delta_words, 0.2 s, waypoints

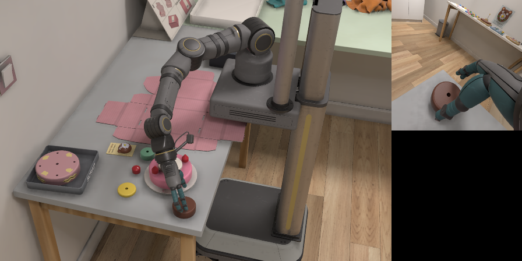R -21 1062 1029, 34 94 0, 0 0 -100, 81, tips 12 -8 104, 18 86 105, 3 87 105. Base. Camera 1120, 1 62 78, 100 -1 0

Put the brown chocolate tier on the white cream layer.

R near 1 tipaway 0t500501500i500501500m500500500
